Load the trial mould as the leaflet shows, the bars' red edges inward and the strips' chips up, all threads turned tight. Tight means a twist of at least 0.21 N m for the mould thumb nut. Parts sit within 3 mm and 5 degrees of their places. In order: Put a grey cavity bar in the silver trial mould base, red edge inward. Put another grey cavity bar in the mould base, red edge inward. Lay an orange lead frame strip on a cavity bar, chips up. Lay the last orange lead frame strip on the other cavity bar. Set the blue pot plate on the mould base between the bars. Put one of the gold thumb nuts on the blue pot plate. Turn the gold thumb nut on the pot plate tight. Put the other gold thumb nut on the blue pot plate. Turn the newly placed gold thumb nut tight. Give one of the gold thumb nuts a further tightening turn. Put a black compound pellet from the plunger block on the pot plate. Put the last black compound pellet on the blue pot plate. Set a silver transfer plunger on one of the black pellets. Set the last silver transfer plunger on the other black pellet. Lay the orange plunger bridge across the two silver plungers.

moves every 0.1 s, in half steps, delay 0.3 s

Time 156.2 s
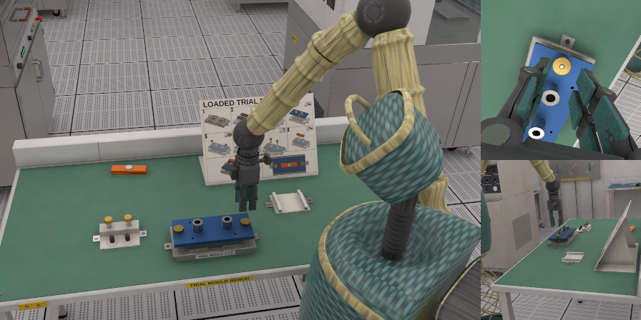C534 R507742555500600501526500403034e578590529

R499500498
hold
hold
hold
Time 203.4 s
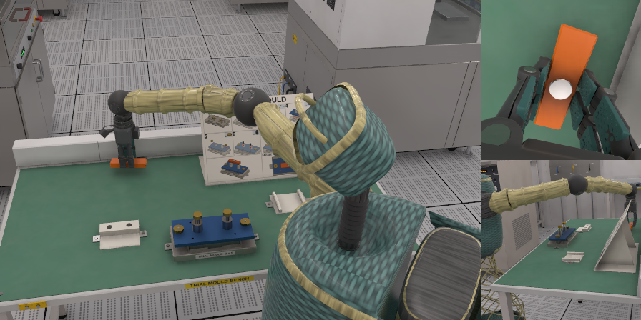C534 R402765641502600501496499600036e510685595

R543416449
R554430437499496498500
R565454428499496498500e579458521
R568474423497496499500e586474524
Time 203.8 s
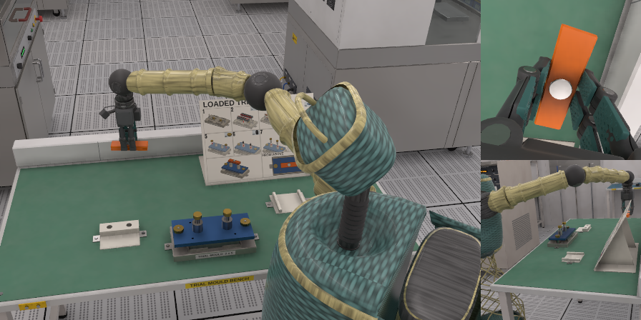C534 R407744636501600501494499600036e520672597

R572490420497496499500e582480522
R572496418497496499500e577484518
R573500415499496498500e573488516
R573500415499496498500e569492514
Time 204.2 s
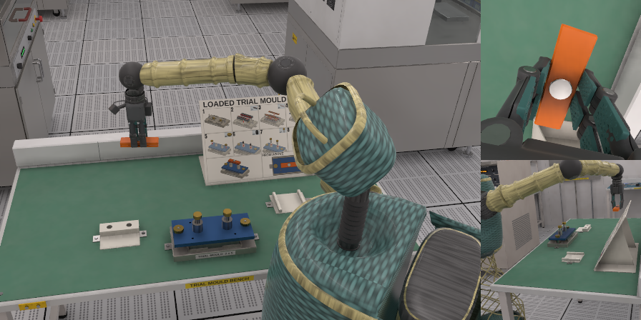C534 R420733622500600501491499600036e537662601

R572500418497496499500e567492510
R573500419497496499500e566496509
R574500416499496498500e560500507
R573500415499496498500e555500506
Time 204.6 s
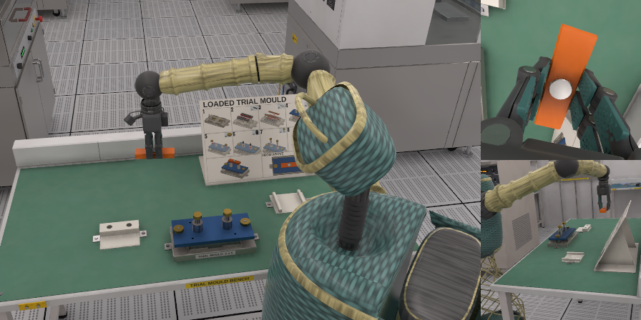C534 R435733604500600502488498599036e554659605

R571498416499496498500e554500505
R572500418496496498500e551502504
R574500416496496498500e548506504
R574502416499496498500e547502502
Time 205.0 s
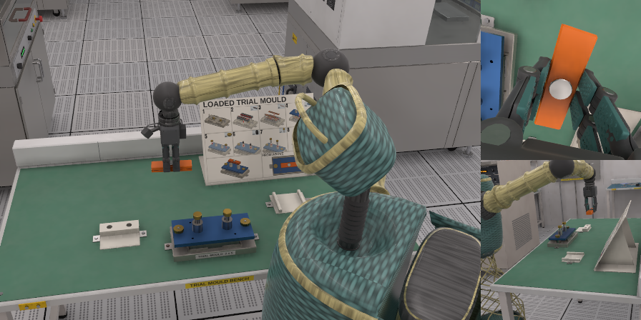C534 R450733587499600501486498599036e568658606

R572504418e540508502
R571510419499498498500
R567520424497496499500
R559530434
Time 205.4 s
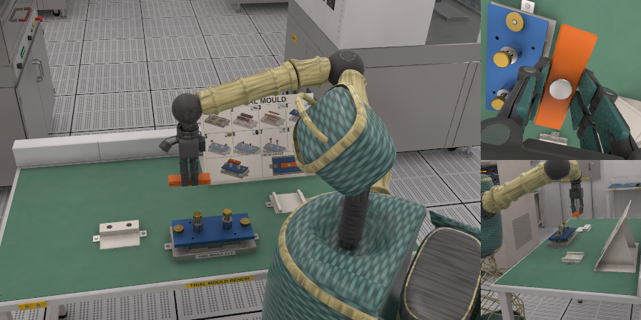C534 R466734569499600501483499599036e579659607

R538536455
R518534476
R506522491
hold
